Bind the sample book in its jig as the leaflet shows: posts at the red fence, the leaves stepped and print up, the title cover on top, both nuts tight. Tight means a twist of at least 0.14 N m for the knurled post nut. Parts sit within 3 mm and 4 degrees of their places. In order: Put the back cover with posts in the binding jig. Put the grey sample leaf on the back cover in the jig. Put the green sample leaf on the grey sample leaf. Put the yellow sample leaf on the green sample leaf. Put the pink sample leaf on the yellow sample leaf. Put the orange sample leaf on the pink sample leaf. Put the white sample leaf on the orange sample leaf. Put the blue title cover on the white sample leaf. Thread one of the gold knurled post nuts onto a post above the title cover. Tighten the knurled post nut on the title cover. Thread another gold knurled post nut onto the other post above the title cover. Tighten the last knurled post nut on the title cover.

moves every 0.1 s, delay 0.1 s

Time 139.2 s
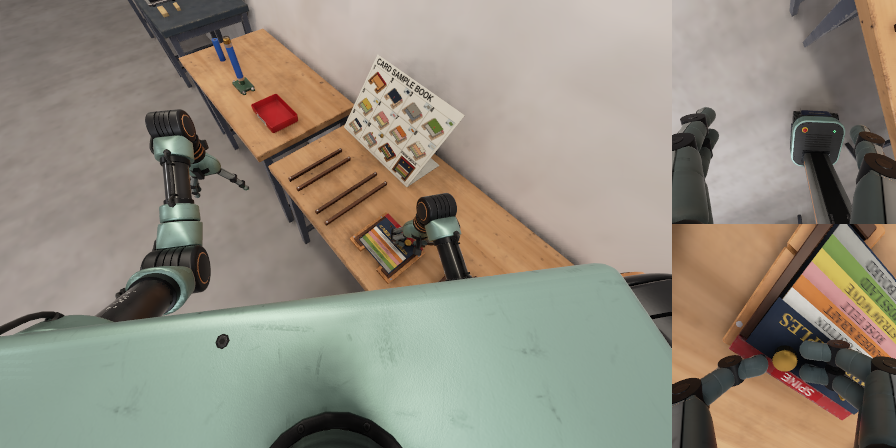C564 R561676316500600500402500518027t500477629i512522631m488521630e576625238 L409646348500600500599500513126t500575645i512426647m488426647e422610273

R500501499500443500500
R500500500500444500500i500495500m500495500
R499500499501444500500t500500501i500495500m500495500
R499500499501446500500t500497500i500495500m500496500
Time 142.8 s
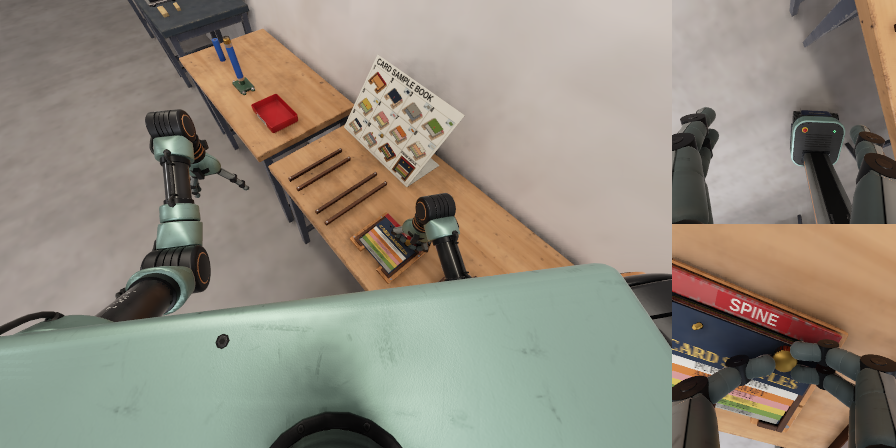C564 R561676316500600500584500446013t500484629i512514630m488514631e575625238 L409646348500600500599500513126t500575645i512426647m488426647e422610273

R500499499500478500500t500497500i500504500m500503500
R500498499500451500500t500496500i500505500m500504500
R500498499500445500500t500492501i500509500m500509500
R500498499500443500500t500495500i500507500
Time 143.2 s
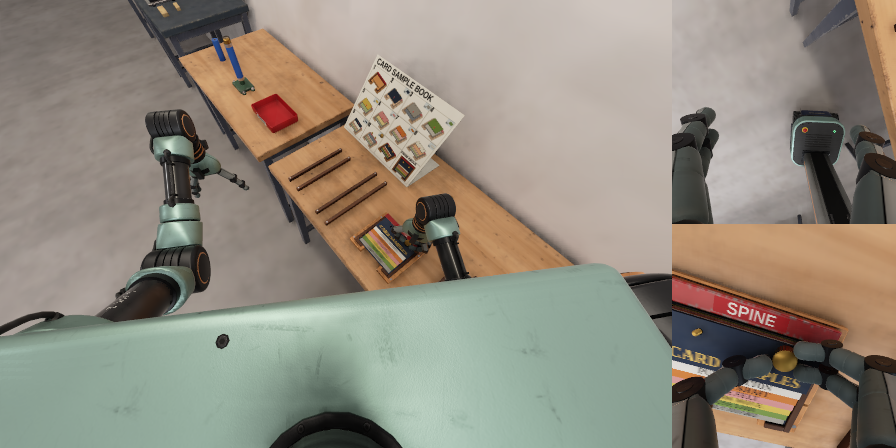C564 R561676316500600500591500458019t500480629i512517630m488516631e575625238 L409646348500600500599500513126t500575645i512426647m488426647e422610273

R501498499501443500500t500497500
R500499499501443500500t500499500
R499499499500444500500
R499499499500444500500
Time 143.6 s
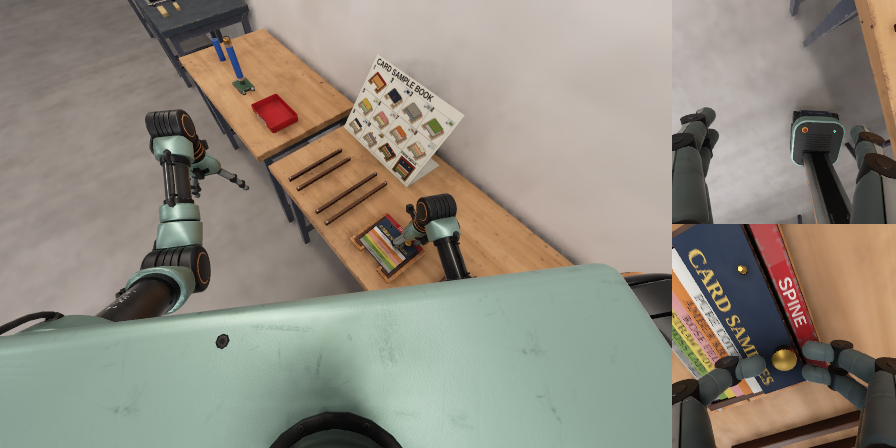C564 R561676316500600501591500541032t500475629i512524630m488524631e576625237 L409646348500600500599500513126t500575645i512426647m488426647e422610273

R499499498500444500500
R499500498500444500500
R499500497500444500500
R500499497501443500500t500506500i500495500m500495500
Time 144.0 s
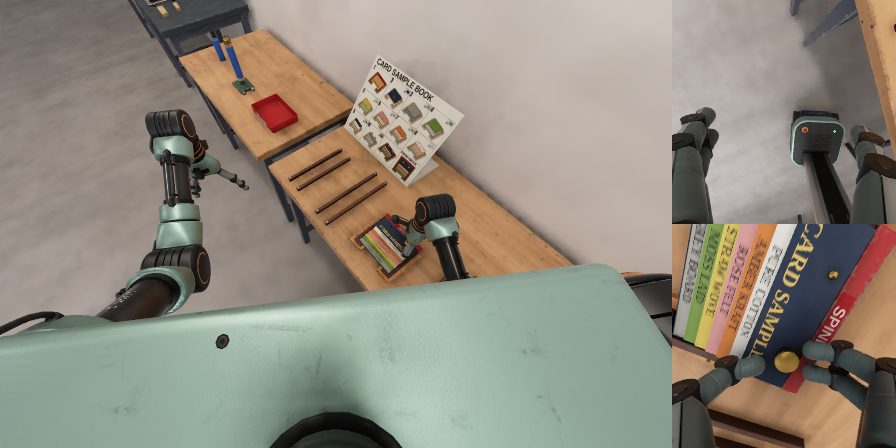C564 R560676315500600500530500596032t500475629i512524630m488524631e575625237 L409646348500600500599500513126t500575645i512426647m488426647e422610273

R501500496501443500500
R502501497500443499500i500495500m500495500
R502501497500443499500t500503500i500495500m500495500
R502501498500447500500i500495500m500500499
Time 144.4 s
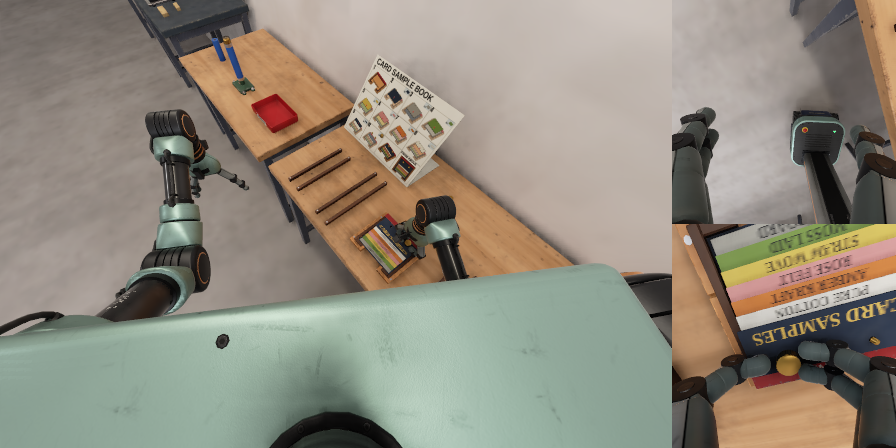C564 R560676314500600501456499590024t500480629i512520630m488520631e575625236 L409646348500600500599500513126t500575645i512426647m488426647e422610273

R502500498500466500500t500502500i500495500m500501499
R501500498500487500500t500503500i500495500m500501500
Rt500503500i500495500
Rt500504500i500495500
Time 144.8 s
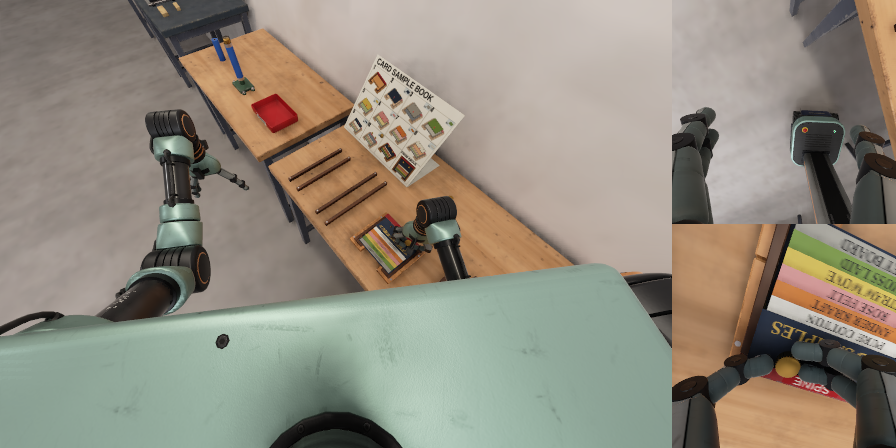C564 R561676314500600500412500547018t500482629i512515630m488520630e576625236 L409646348500600500599500513126t500575645i512426647m488426647e422610272

Ri500495500
R500499499500504500500t500503500i500495500
R499499499500523500500t500498500i500495500
R498499499500544500500t500501499i500498499m500497499
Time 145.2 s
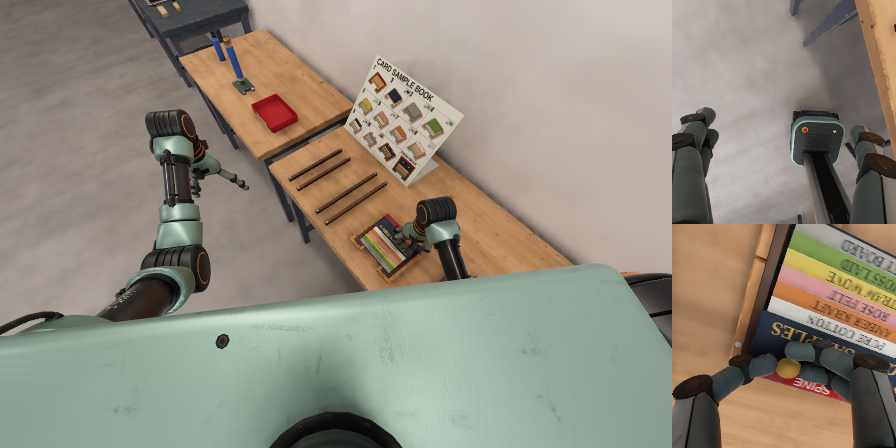C564 R561677314500600500413500549012t500486630i512509631m488521631e576625236 L409646348500600500599500513126t500575645i512426647m488426647e422610273

R497500500500554500500t500507495i500496496m500492496
R498500501500555500500t500513492i500492494m500488494
R499500501500556500500t500512492i500491494m500487494
R498499502501555501500t500511494i500494497
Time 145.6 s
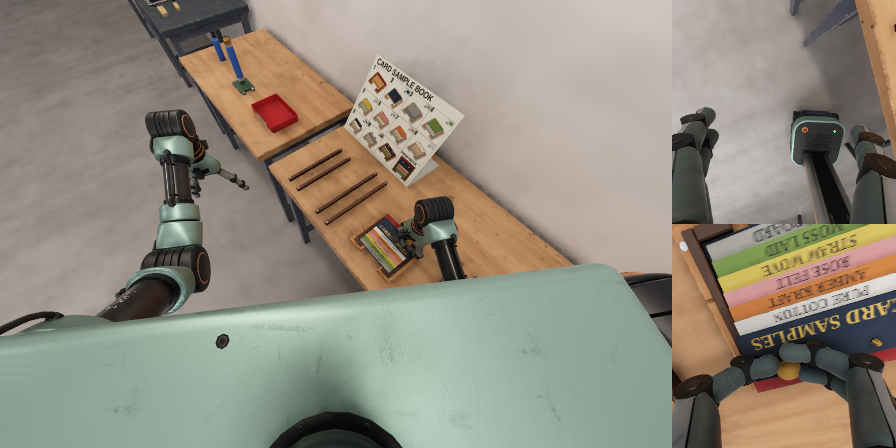C564 R560677314500600500459500591008t500487628i512505628m488520630e574625236 L409646348500600500599500513126t500575645i512426647m488426647e422610273

R499499502501555500500t500508496i500500502m500488496
R499499503500557500500i500502503m500488495
R500500503500556501500t500509495i500501502m500487494
R501500503500555501500t500510494i500500501m500485494
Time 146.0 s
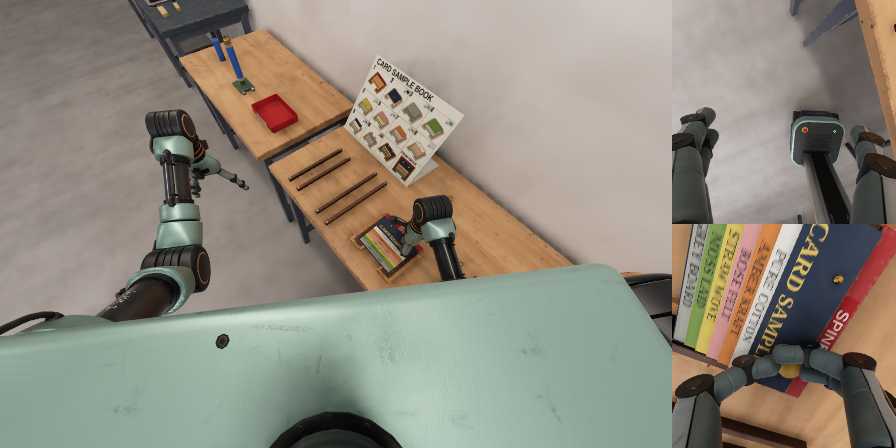C564 R559677316500600500550500586004t500489628i512499626m488520631e573626237 L409646348500600500599500513126t500575645i512426647m488426647e422610273

R502500502500556500500t500512493i500499500m500484493
R503500502500557500500t500513491i500498499m500482491
R503501501500556500500
R504501501500554500500t500514491i500498500m500481490
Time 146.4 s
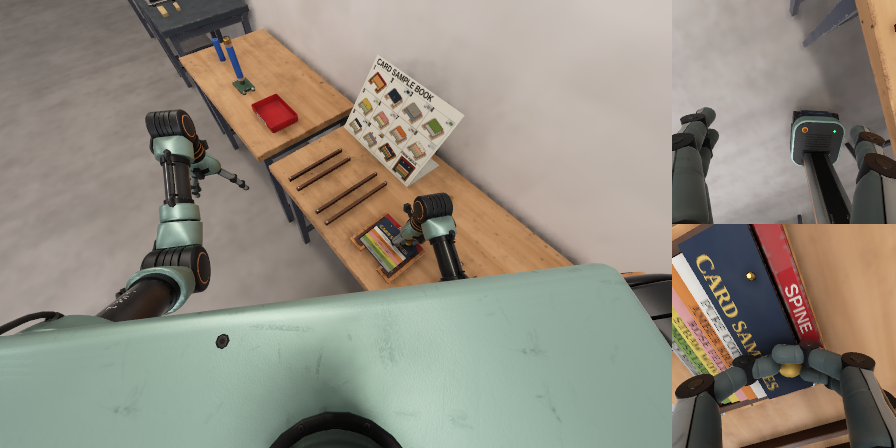C564 R559676317500600500598500521004t500489629i512498626m488521632e574626239 L409646348500600500599500513126t500575645i512426647m488426647e423610273

R504501500500541500500t500513492i500496498m500481491
R503501499500526500500
R503501498500521500500
R503501498500519500500
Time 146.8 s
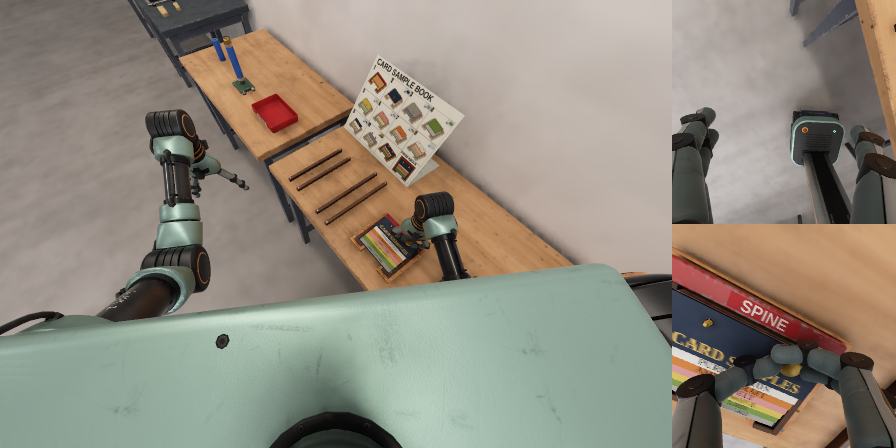C564 R560676318500600501592500461003t500490628i512498627m488521632e575625239 L409646348500600500599500513126t500575645i512426647m488426647e423610273

R503501498500519500500
R503501498499519500500
R501500499500494500500
hold
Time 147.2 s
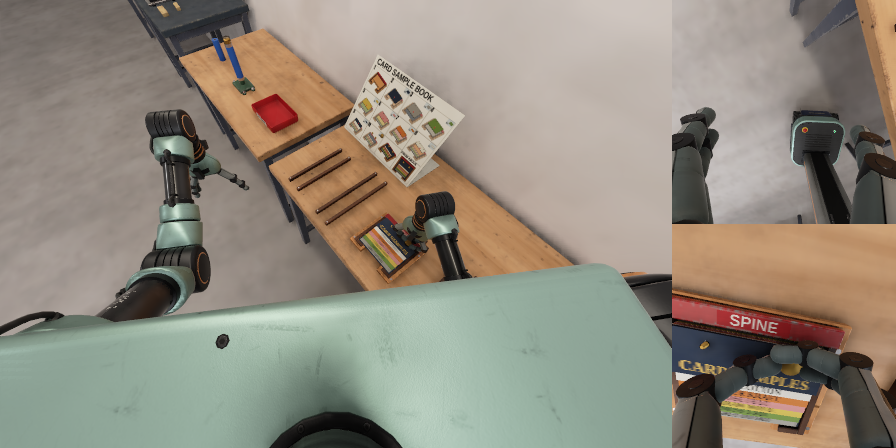C564 R561676318500600500577500436003t500490628i512497627m488521632e575625239 L409646348500600500599500513126t500575645i512426647m488426647e423610273

hold
hold
hold
R501500499t500508496i500498499m500489495
Rt500501500i500499500m500499500
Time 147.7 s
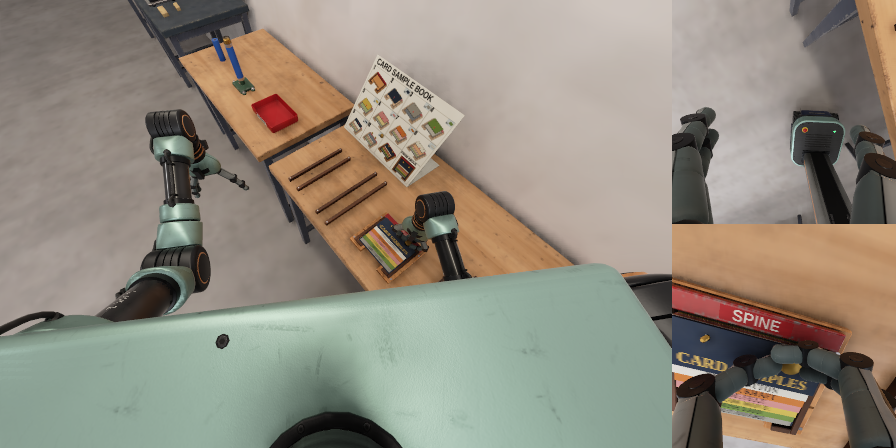C564 R560676318500600501584501446003t500490628i512498627m488521632e575625239 L409646348500600500599500513126t500575645i512426647m488426647e423610273

Rt500498500i500501500m500501500
Rt500497500i500503500m500503500
Rt500496500i500505500m500504500
R500500499500499500500t500493501i500511501m500507499
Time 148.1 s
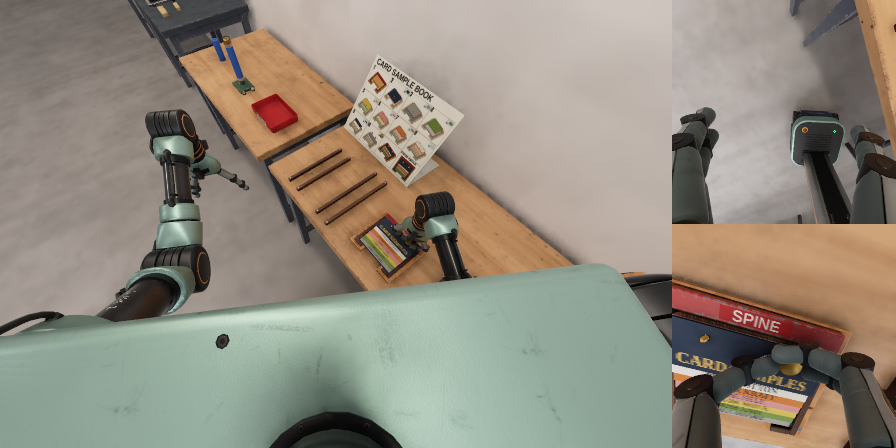C564 R560676318500600501584501446007t500487628i512499626m488523633e575625239 L409646348500600500599500513126t500575645i512426647m488426647e422610273

Rt500488502i500525503m500509499
R500499499i500527503m500504498
Ri500526503m500499499
Ri500510502m500495499
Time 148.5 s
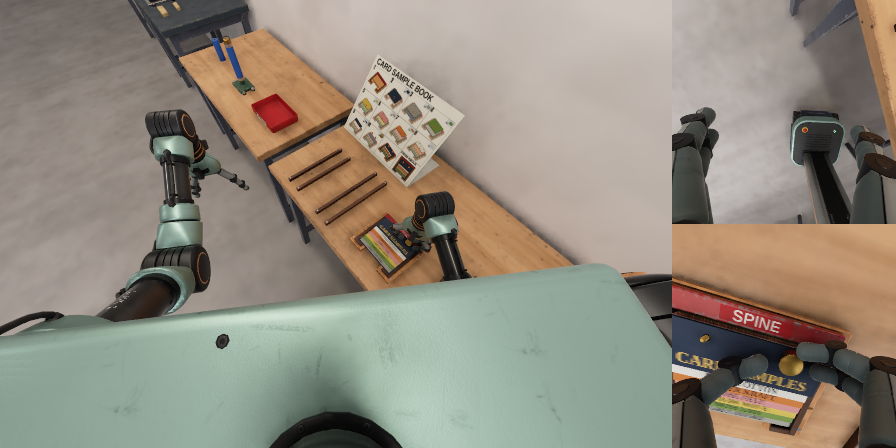C564 R560676318500600501585500447030t500477630i512519628m488530632e575625239 L409646348500600500599500513126t500575645i512426647m488426647e422610272

Rt500499499i500499501m500494499
Ri500495501m500496500
hold
R500497499i500497500m500499500
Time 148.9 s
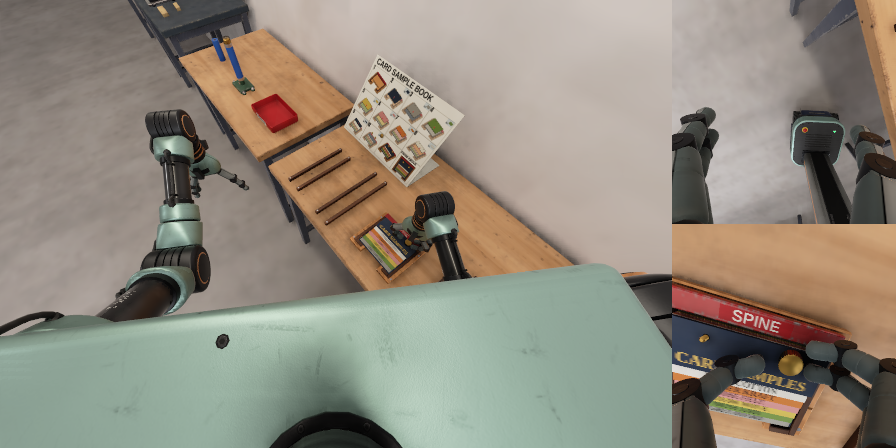C564 R560676318500600501585500447034t500475629i512527630m488525630e575625239 L409646348500600500599500513126t500575645i512426647m488426647e422610273

R500494499
R500489499i500499500
R503484502500489500500
R508481507500467500500
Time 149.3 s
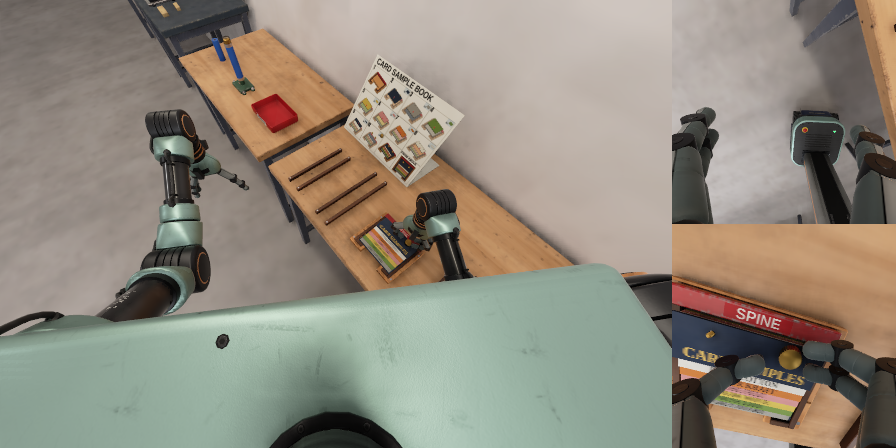C564 R560673318500600501586500449032t500475629i512524630m488524631e575625239 L409646348500600500599500513126t500575645i512426647m488426647e422610273

R514483512500449500500
R519491517499444500500
R522496520499443499500
R523499520500444500500
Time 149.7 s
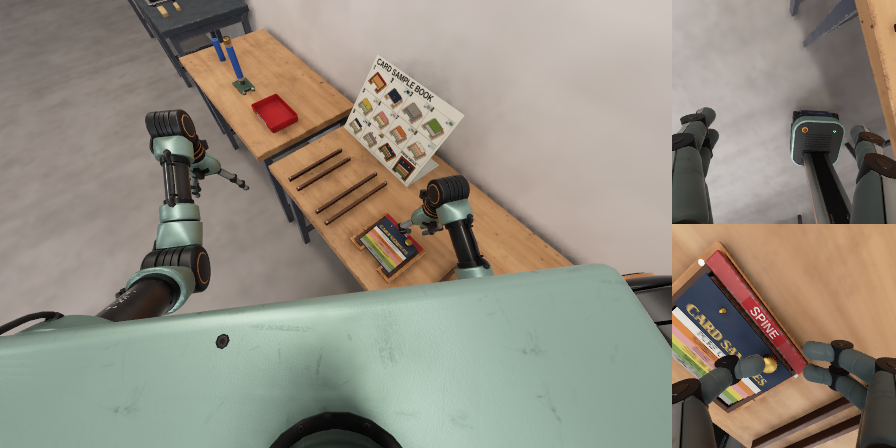C564 R567668324500600500598500520032t500475629i512524630m488524631e583623246 L409646348500600500599500513126t500575645i512426647m488426647e422610273

R522499519501446500500
R521499518501446500500
R521499518500447500500
R520499519500449500500
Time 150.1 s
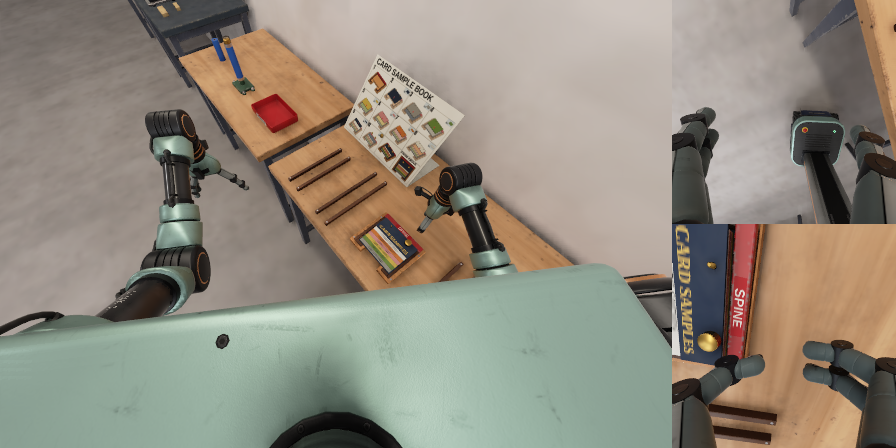C564 R575668332500600500560500580032t500475629i512524630m488524631e591620254 L409646348500600500599500513126t500575645i512426647m488426647e422610272

R521499519500448500500
R521499518501448500500
R520498518501449500500
R520498517500449499500
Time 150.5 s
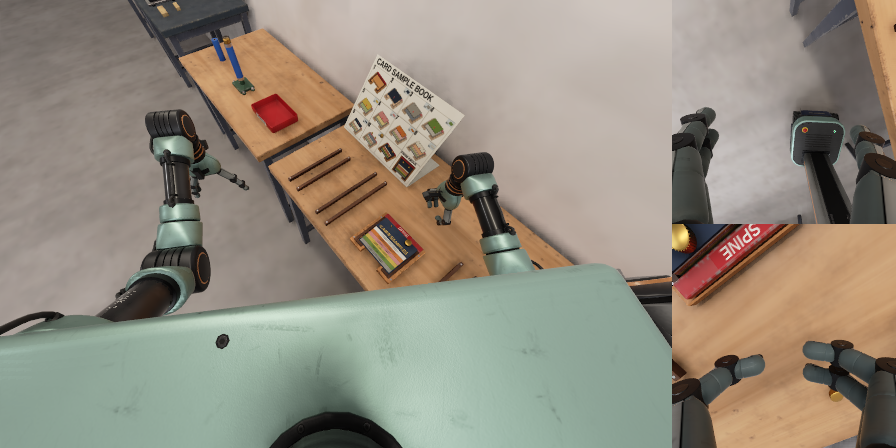C564 R584668341500600500485500599032t500475629i512524630m488524631e595616262 L409646348500600500599500513126t500575645i512426647m488426647e422610272

R519499517500450500500
R519499518501450500500
R520499518501450500500
R520499518501450499500
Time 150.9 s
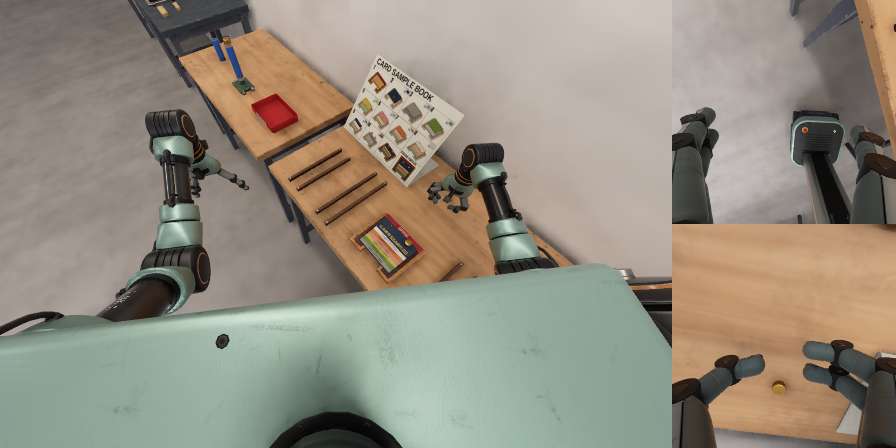C564 R593668349499600500422500562032t500475629i512524630m488524631e597613269 L409646348500600500599500513126t500575645i512426647m488426647e422610272

R519498517500450499500
R519498517500450499500
R519499517501451500500
R519499517501451500500
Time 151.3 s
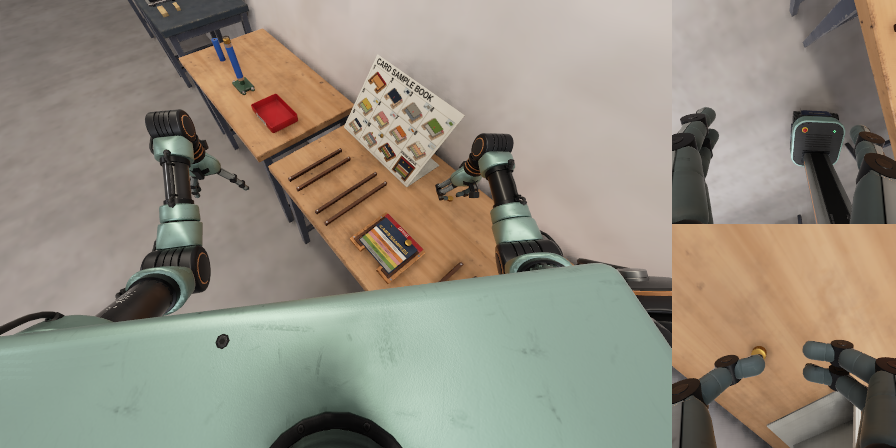C564 R603668359500600500402500482032t500475629i512524630m488524631e597609278 L409646347500600500599500513126t500575645i512426647m488426647e422610272

R518498516501453499500
R517498515500456499500
R513499511500466499500
R506498505500482500500
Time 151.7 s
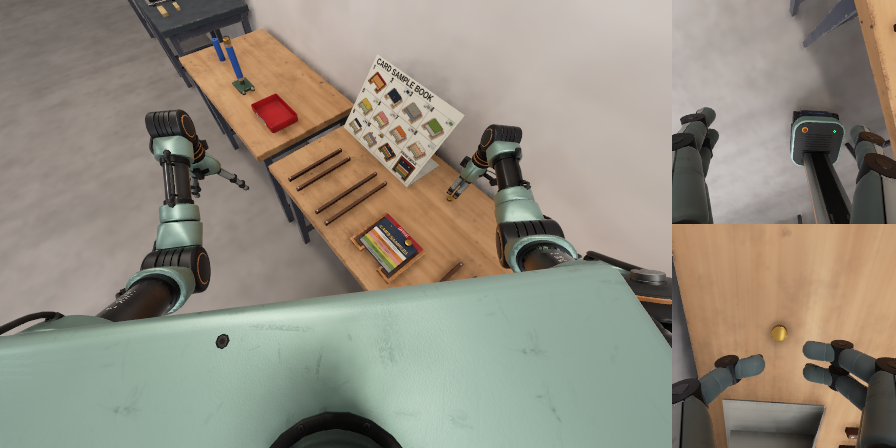C564 R610668366500600500434500425032t500475629i512524630m488524631e596603287 L409646347500600500599500513126t500575645i512426647m488426647e422610272

hold
hold
hold
hold
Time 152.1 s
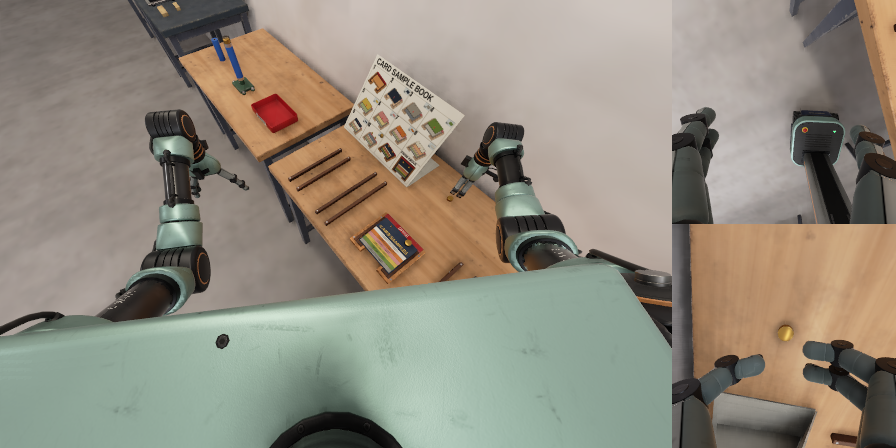C564 R611667367500600500442499419032t500475629i512524630m488524631e595602289 L409646347500600500599500513126t500575645i512426647m488426647e422610272

R499521499501500499500
R499542500
R499542499
R499527500
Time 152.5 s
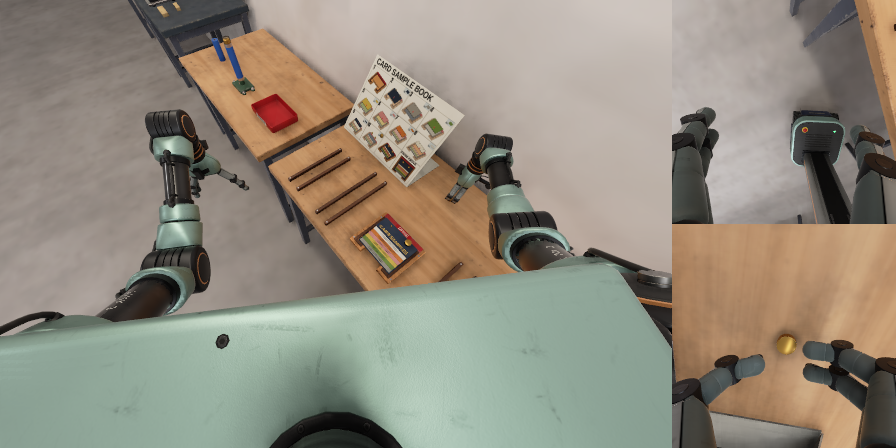C564 R611677367500600500442500419032t500475629i512524630m488524631e592602291 L409646347500600500599500513126t500575645i512426647m488426647e422610272

R499516498
R500508498
R500502498
hold
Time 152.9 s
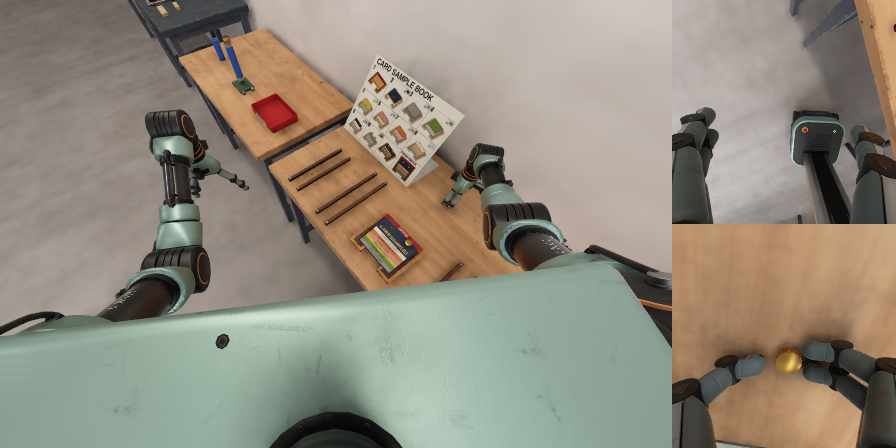C564 R611686367500600500442500419032t500475629i512524630m488524631e589600295 L409646347500600500599500513126t500575645i512426647m488426647e422610272

Rt500504500i500496500m500496500
Rt500512500i500488500m500488500
hold
Rt500509500i500493500m500493500
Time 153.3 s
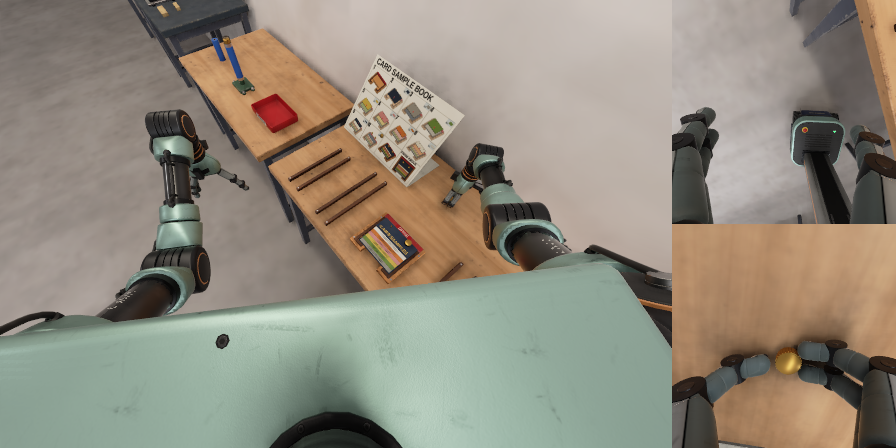C564 R611686367500600500442501419018t500482629i512517631m488517631e589600295 L409646347500600500599500513126t500575645i512426647m488426647e422610272

Rt500495500i500500499m500500499
Rt500497498i500499498m500499498
Rt500500497i500497498m500497498
Rt500503498i500496499m500496499
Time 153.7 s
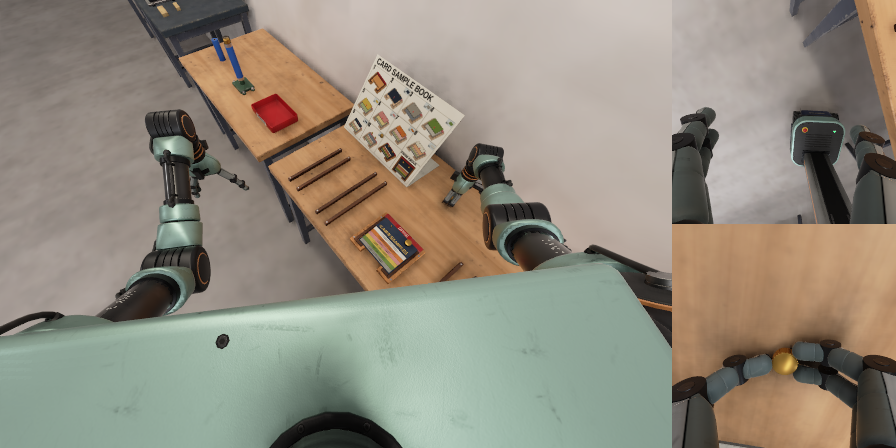C564 R611686367500600500442501419017t500481629i512515630m488515630e589600295 L409646347500600500599500513126t500575645i512426647m488426647e422610272

R499497499m500497499
R499493499t500504499i500496499m500496499
R499488498501499500500i500496499m500496499
R496479496501498500500t500504499
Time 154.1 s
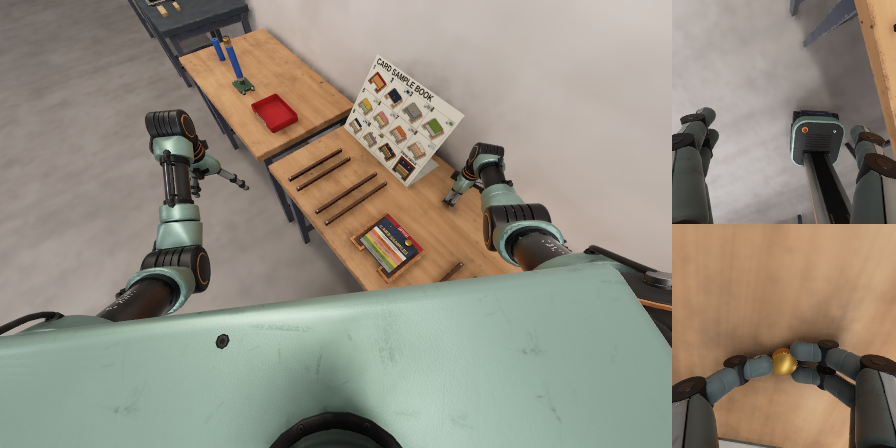C564 R611685367500600501442501419014t500482628i512513630m488513630e589600294 L409646347500600500599500513126t500575645i512426647m488426647e422610272

R491472492500497500500t500504499i500495498m500495498
R480476484500496500500
R468485476500496500500
R461490473499496501500
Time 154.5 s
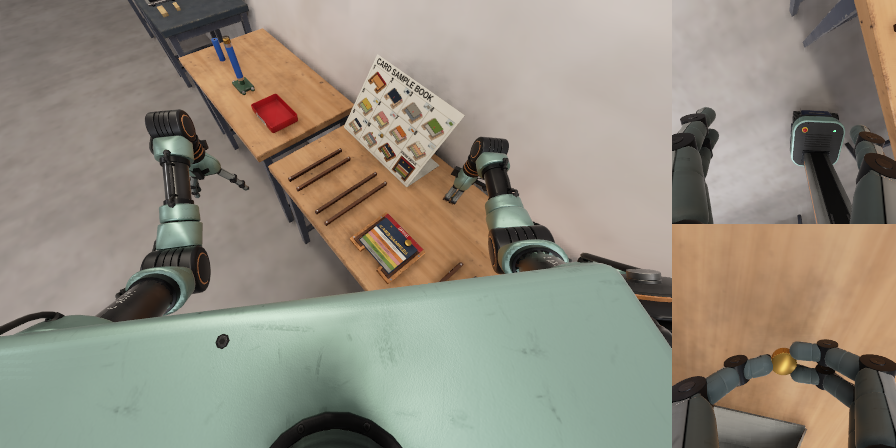C564 R607676364501600501445502416014t500482629i512513630m488513630e593606285 L409646347500600500599500513126t500575645i512426647m488426647e422610272

R459492474499496501500
R459493475500495500500
R459493475500495500500
R459493476499496501500
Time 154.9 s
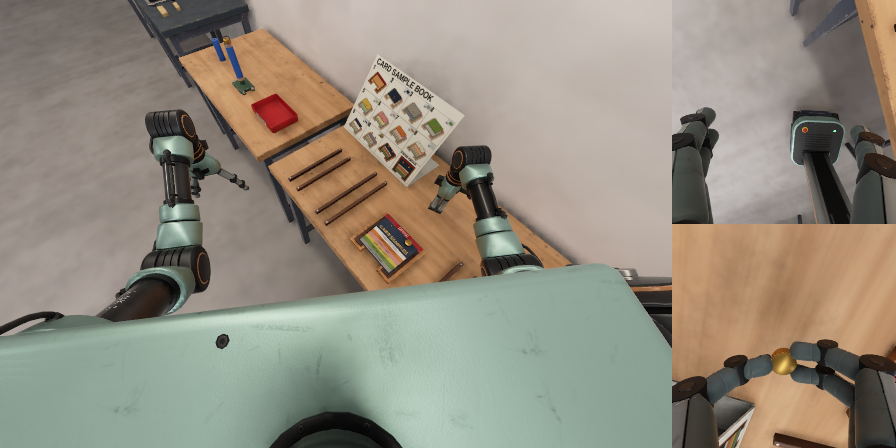C564 R590672353501600501451502413014t500482629i512513630m488513630e591615272 L409646347500600500599500513126t500575645i512426647m488426647e422610272

R459494477499496501500
R457494478499495500500
R457493478500495500500
R457493480500496500500
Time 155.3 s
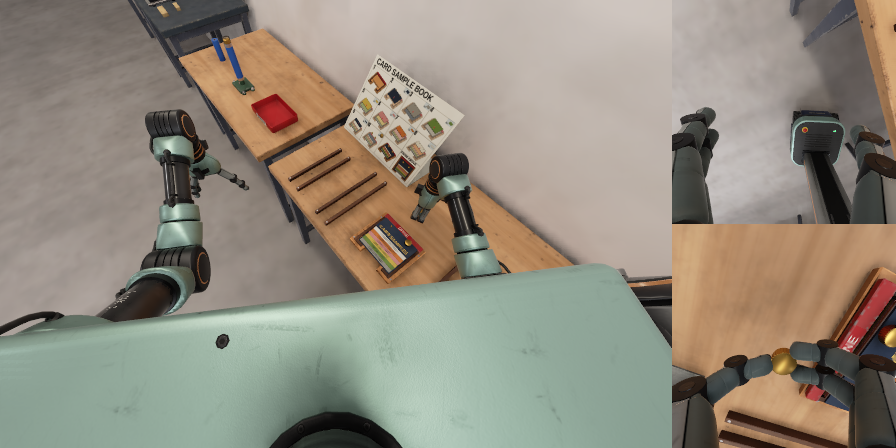C564 R569669342501600501458501409014t500482629i512513630m488513630e582621263 L409646348500600500599500513126t500575645i512426647m488426647e422610272

R458493481500496500500
R464494484499496500500
R472495488499497500500
R481497491500498500500
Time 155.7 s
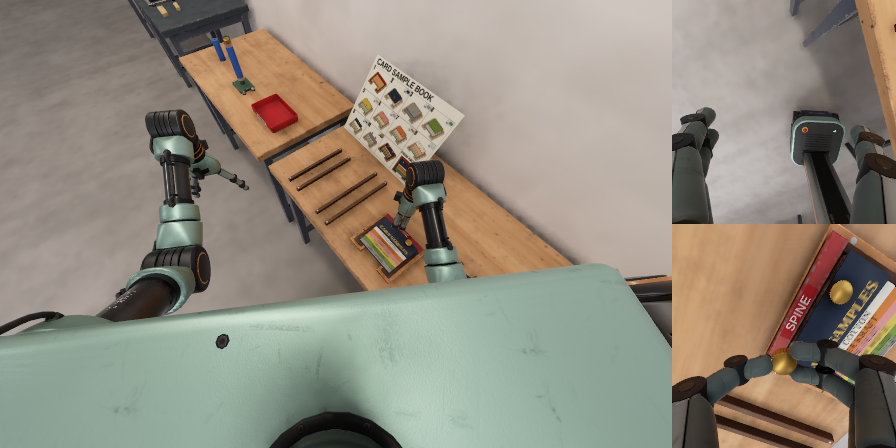C564 R553667334501600501463501407014t500482629i512513630m488513630e566625257 L409646348500600500599500513126t500575645i512426647m488426647e423610273

R489498495
R496499497
R499499499
hold
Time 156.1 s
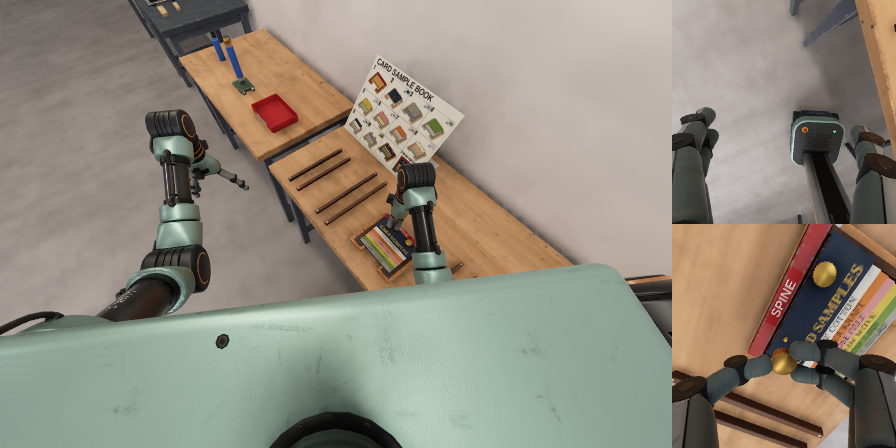C564 R549666332501600501465501407014t500482629i512513630m488513630e559626254 L409646348500600500599500513126t500575645i512426647m488426647e423610272

hold
R501507498499500501500
R502515496
R502516496
R501513498
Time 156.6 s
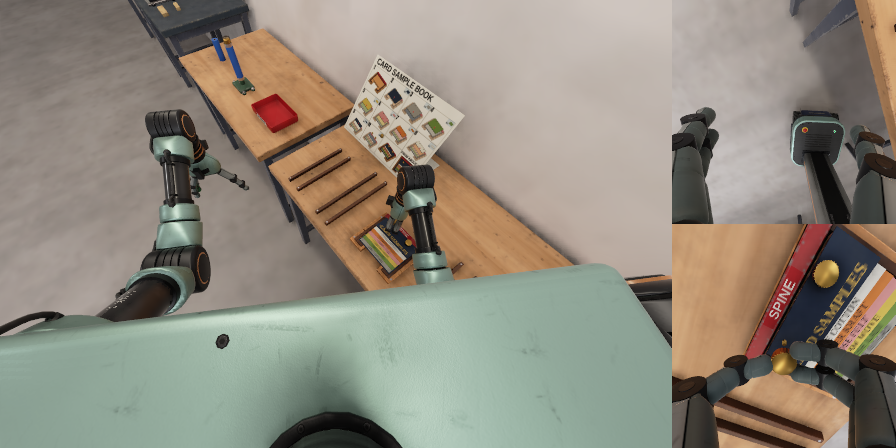C564 R549670331500600500465500406014t500482629i512513630m488513630e559626254 L409646348500600500599500513126t500575645i512426647m488426647e423610272

R501509499
R500506499
R500504499
R500503499
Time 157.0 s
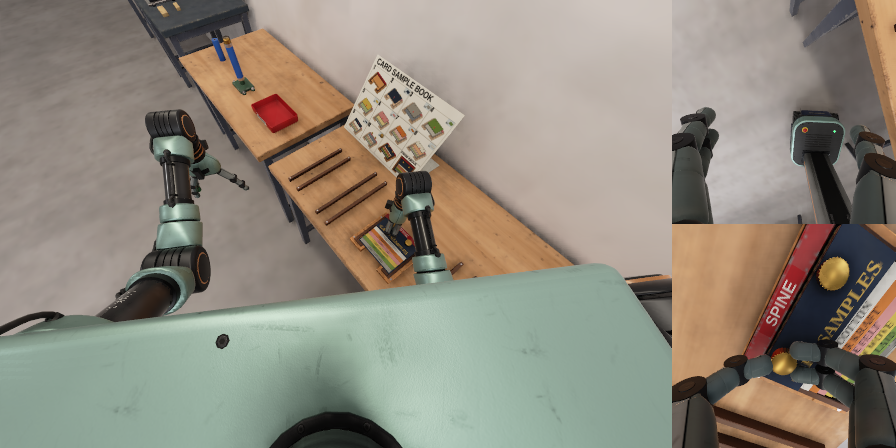C564 R549675331500600500465500407014t500482629i512513630m488513630e559626253 L409646348500600500599500513126t500575645i512426647m488426647e422610272

R501502499
R501502499
R500501499
hold
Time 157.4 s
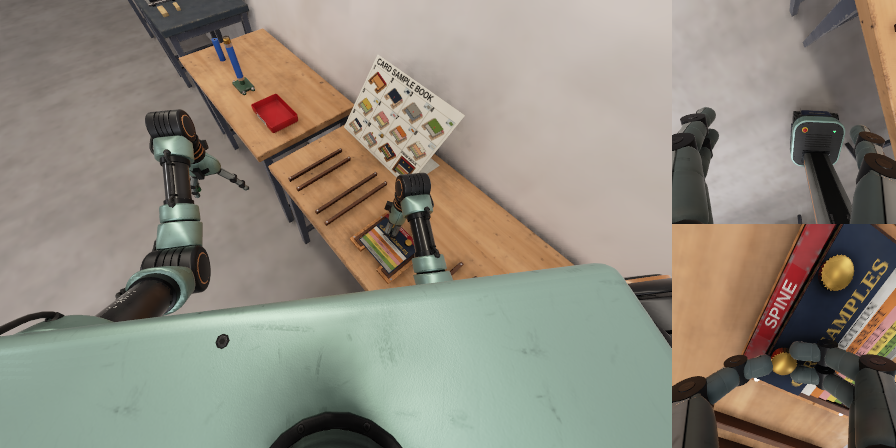C564 R549676331500600500465500406014t500482629i512513630m488513630e560626253 L409646348500600500599500513126t500575645i512426647m488426647e422610272

hold
R500499499500523501500t500506498i500494497m500494497
R500499499500547500500t500510496i500491495m500491496
R501499499500555500500t500511495i500490495m500490495
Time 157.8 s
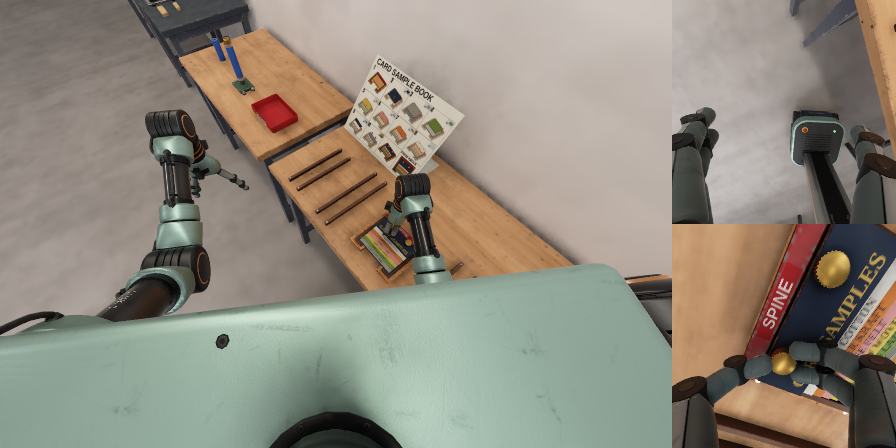C564 R549676331500600500460500408014t500482629i512513630m488513630e560626253 L409646348500600500599500513126t500575645i512426647m488426647e422610272

R500499499500556500500t500512494i500490494
R501499499500557500500m500489494
R501499499500557500500
R501499499500556500500
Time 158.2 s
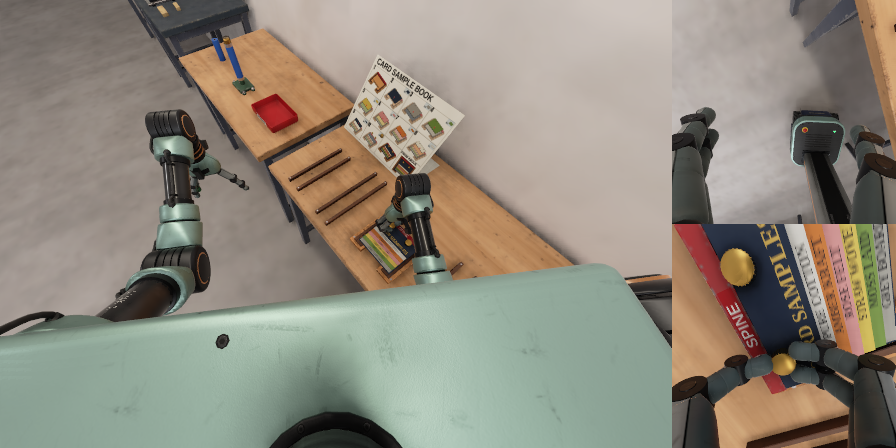C564 R549676331499600500402499478013t500482630i512512630m488513630e560626253 L409646348500600500599500513126t500575645i512426647m488426647e422610272

R501499499500557500500
R501499499500557500500
R501499499499556500500
R501499499499556500500
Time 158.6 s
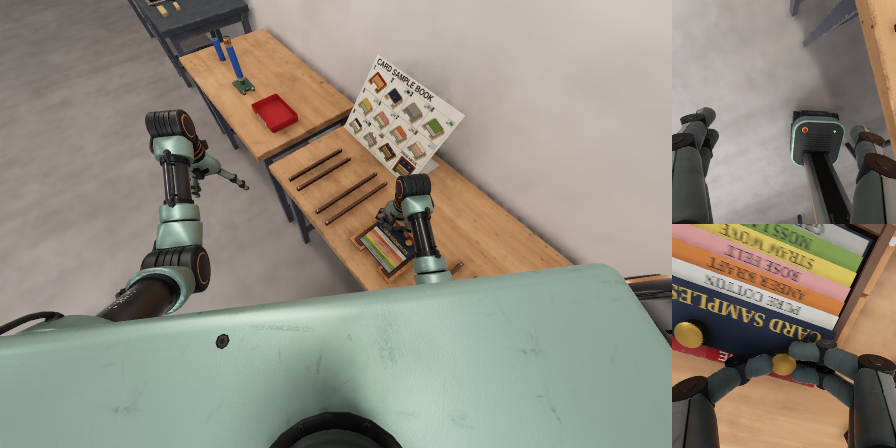C564 R549676331499600501419499559013t500482630i512512630m488513630e560626252 L409646348500600500599500513126t500575645i512426647m488426647e423610272

R501499499499556500500
R501499499500556500500
R501499498500557500500
R501499498499557500500
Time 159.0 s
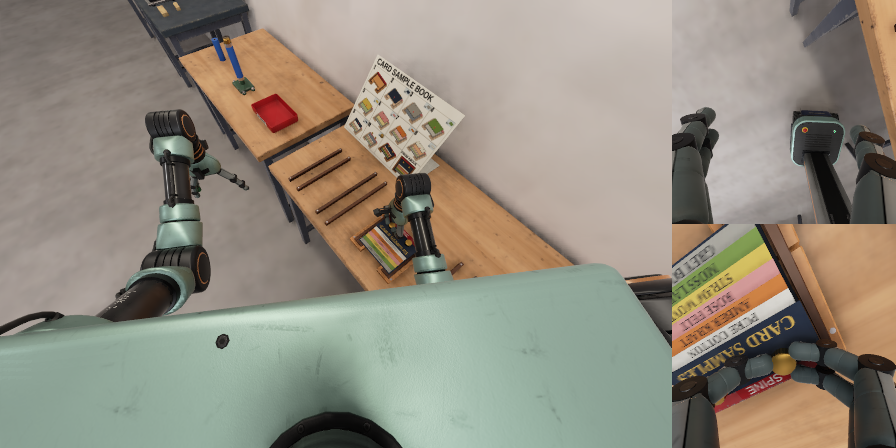C564 R549676332499600500480500598013t500482630i512512630m488513630e560626253 L409646348500600500599500513126t500575645i512426647m488426647e423610272

R501499498499556500500
R501499498500556500500
R501499498500556500500
R501499498499556500500
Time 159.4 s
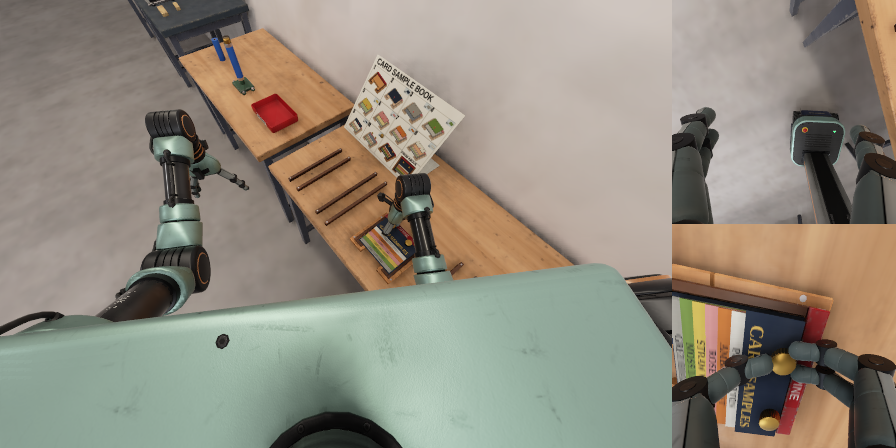C564 R549676331500600500569500572013t500482630i512512630m488513630e560626252 L409646347500600500599500513126t500575645i512426647m488426647e422610272

R501499498499557501500
R500499498500557501500
R500499498500557500500
R500500498500557500500t500509495i500492495m500491495
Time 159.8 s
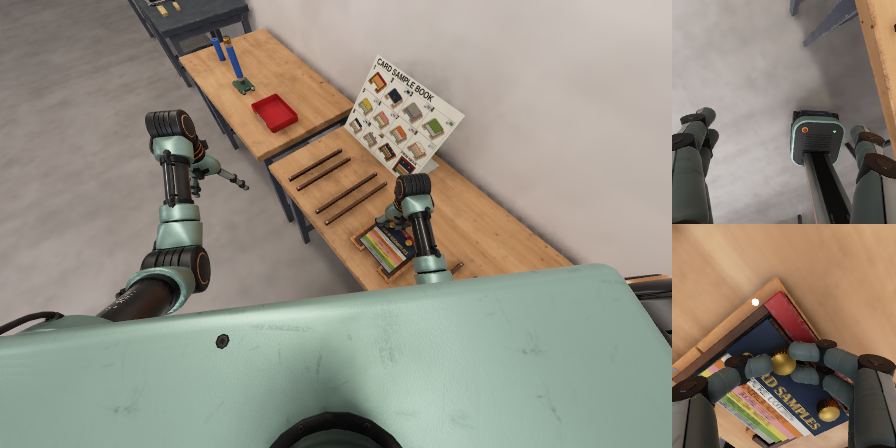C564 R549676331500600500600500506013t500482630i512512630m488513630e560626253 L409646347500600500599500513126t500575645i512426647m488426647e423610272

R500500498500556500500t500504498i500497498m500496498
R500499498500554501500t500499500i500501500m500501500
R500499498500518501500t500498500i500502500m500502500
R501498499500473500500t500497500i500504500m500504500
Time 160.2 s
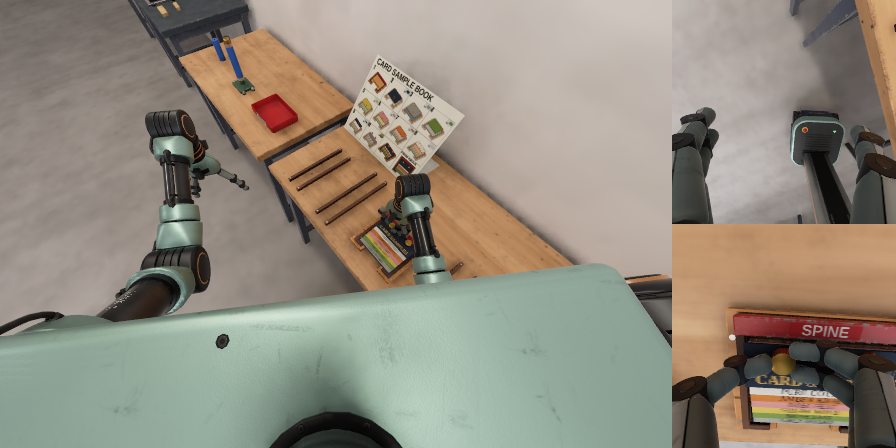C564 R549676331500600500564500423014t500481630i512513630m488513630e560626253 L409646347500600500599500513126t500575645i512426647m488426647e422610272

R501498499500449500500t500496500i500505500m500505500
R500498499501444500500t500495500i500507500m500507500
R500498499501444500500t500498499m500505500
R500498500500443500500t500500499
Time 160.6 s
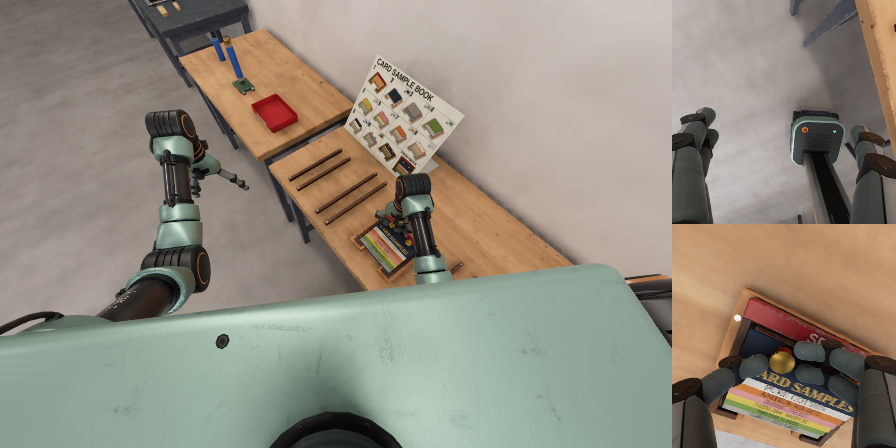C564 R549676331500600500592500461022t500478630i512517630m488517630e560626253 L409646348500600500599500513126t500575645i512426647m488426647e422610272

R500498500500444500500t500501500
R501499500500444500500t500501500
R501499499500444500500
R500499499501444501500
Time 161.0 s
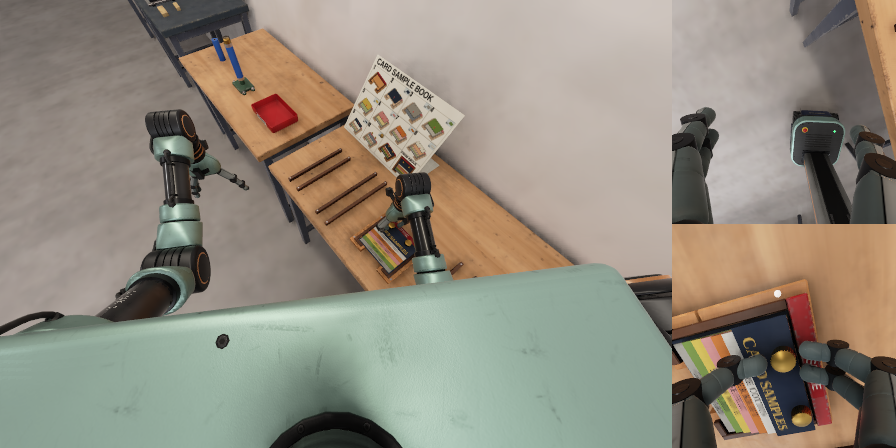C564 R549676331500600500585500553027t500477629i512521630m488521631e560626253 L409646348500600500599500513126t500575645i512426647m488426647e422610272

R500499499501444501500
R500499499500443500500
R500499499500443500500
R500499499500444500500
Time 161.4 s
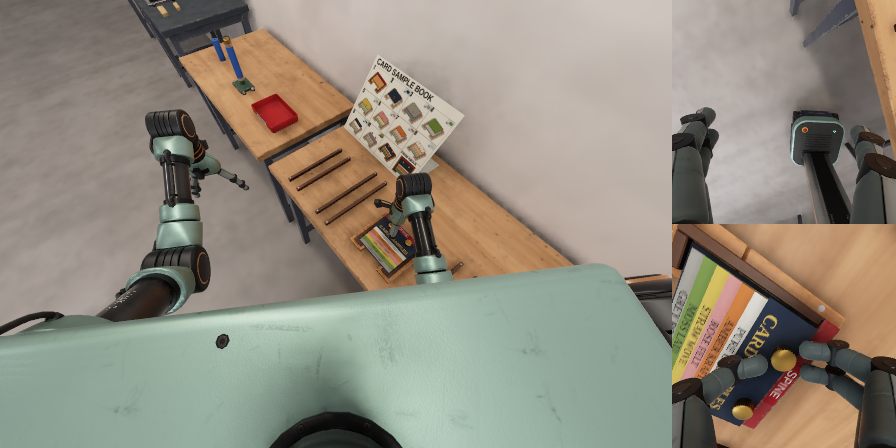C564 R549676331499600500515500599027t500477629i512521630m488521631e560626253 L409646348500600500599500513126t500575645i512426647m488426647e422610273

R501499499501444500500
R500499499501444500500
R500500499500444500500
R500499499500444500500
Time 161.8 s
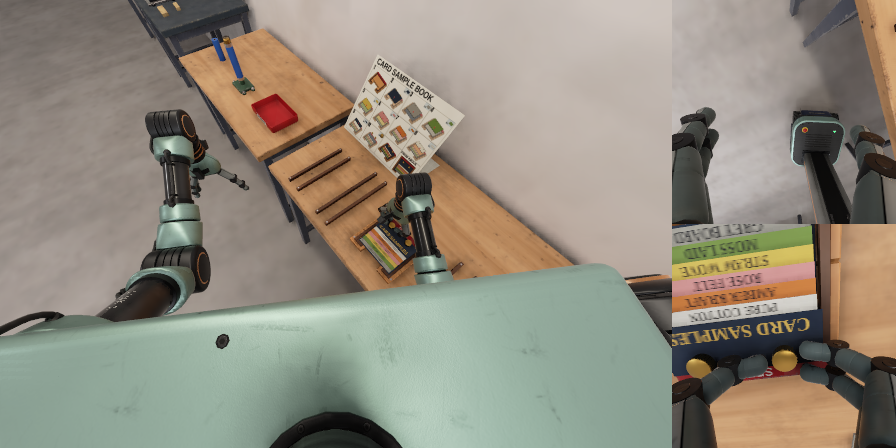C564 R549676331499600500436500577027t500477629i512521630m488521631e560626253 L409646348500600500599500513126t500575645i512426647m488426647e422610272

R501499499500443500500
R501500499500443500500
R500500499501445500500t500503500i500498500m500498500
R500500499501445500500t500505500i500495500m500495500
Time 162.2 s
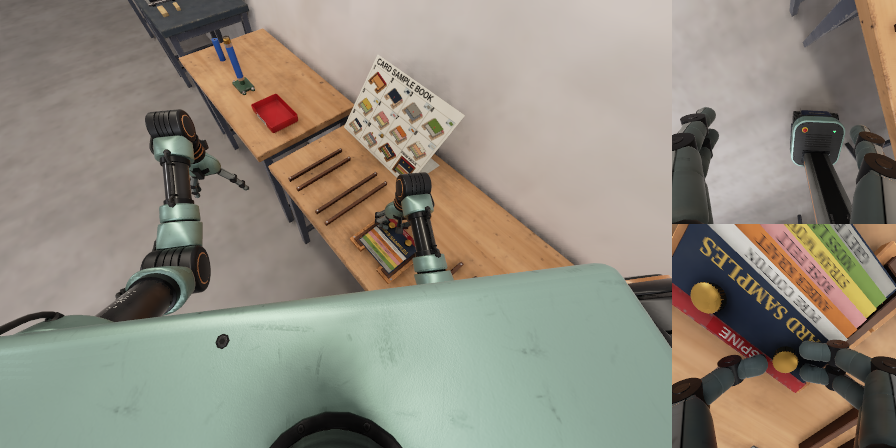C564 R549676331500600499400500501027t500477629i512521630m488521631e560626253 L409646348500600500599500513126t500575645i512426647m488426647e422610272

R500500499500443500500
R500500500500443500500t500503500i500495500m500495500
R500500500501444500500t500503500i500495500m500495500
R500500499501457500500t500499500i500499500m500499500
